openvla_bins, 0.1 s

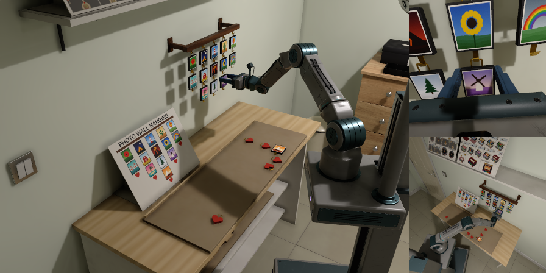R 105 -308 2023, -83 -24 50, 55 -41 72, 57. Base. Camera 1061, -1 -86 -50

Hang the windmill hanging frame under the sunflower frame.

128 128 128 128 128 128 164 128 128 128
